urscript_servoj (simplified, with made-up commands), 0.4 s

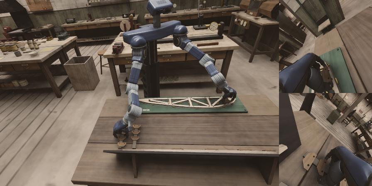R joints 49 49 -33 52 -13 -99 93, 444 -599 19, 0 0 -100, -53 -85 0, 36, tips 15 11 124, 15 80 125, 7 43 74, -10 40 66, -22 39 60. L joints 7 66 -65 47 20 -99 102, 638 185 62, 0 0 -100, -31 -95 0, 34, tips 15 -13 125, 15 -79 125, 6 -45 63, -10 -43 56, -22 -42 51. Torso joints 631. Base. Camera 1087 -735 807, -74 35 -58, 49 86 -10
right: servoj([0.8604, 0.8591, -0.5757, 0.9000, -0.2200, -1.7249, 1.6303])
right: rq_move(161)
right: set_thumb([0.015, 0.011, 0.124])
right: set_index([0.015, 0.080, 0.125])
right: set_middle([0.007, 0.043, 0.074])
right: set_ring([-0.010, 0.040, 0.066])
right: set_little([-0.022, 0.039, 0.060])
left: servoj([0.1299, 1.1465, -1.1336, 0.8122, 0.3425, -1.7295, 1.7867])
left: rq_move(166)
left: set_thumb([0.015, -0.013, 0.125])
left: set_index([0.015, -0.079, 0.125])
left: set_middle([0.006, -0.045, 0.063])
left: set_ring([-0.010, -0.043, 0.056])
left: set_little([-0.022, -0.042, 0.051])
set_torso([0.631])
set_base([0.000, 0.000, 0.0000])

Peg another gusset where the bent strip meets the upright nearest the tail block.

right: servoj([0.8665, 0.8807, -0.5684, 0.9631, -0.2209, -1.7937, 1.5870])
right: rq_move(206)
right: set_thumb([0.016, 0.028, 0.122])
right: set_index([0.016, 0.064, 0.123])
right: set_middle([0.007, 0.043, 0.069])
right: set_ring([-0.010, 0.040, 0.061])
right: set_little([-0.021, 0.040, 0.056])
left: servoj([0.1312, 1.1462, -1.1337, 0.8141, 0.3424, -1.7302, 1.7868])
left: rq_move(206)
left: set_thumb([0.016, -0.029, 0.123])
left: set_index([0.017, -0.063, 0.123])
left: set_ring([-0.011, -0.043, 0.056])
set_base([0.000, 0.000, 0.0003])
